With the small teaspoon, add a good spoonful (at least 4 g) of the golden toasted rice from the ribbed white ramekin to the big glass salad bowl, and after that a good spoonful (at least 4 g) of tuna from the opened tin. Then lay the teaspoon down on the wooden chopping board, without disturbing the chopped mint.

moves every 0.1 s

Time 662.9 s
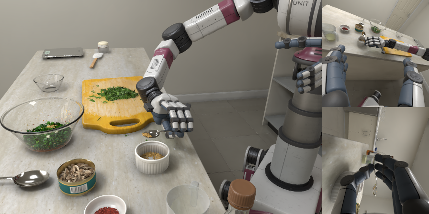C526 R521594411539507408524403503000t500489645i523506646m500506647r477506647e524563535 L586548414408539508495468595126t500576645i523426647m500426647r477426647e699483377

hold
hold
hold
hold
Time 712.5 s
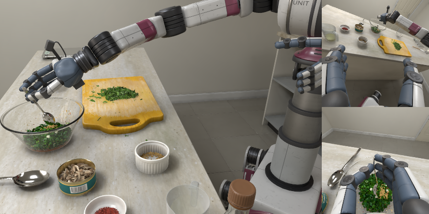C526 R421577425419546464457493590000t500489645i523506647m500505647r477507647e515542509 L586548415408539508495468595126t500576645i523426647m500426647r477426647e699483377

hold
hold
hold
hold
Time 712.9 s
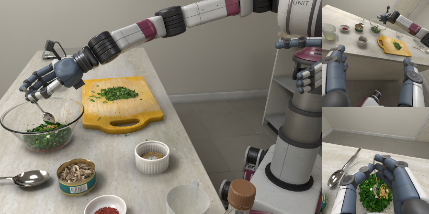C526 R421577425419546464457493590000t500489645i523506647m500505647r477507647e515542509 L586548415408539508495468595126t500576645i523426647m500426647r477426647e699483377

hold
hold
hold
hold
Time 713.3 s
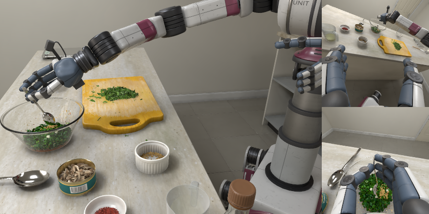C526 R421577425419546464457493590000t500489645i523506647m500505647r477507647e515542509 L586548414408539508495468595126t500576645i523426647m500426647r477426647e699483377

hold
hold
hold
hold
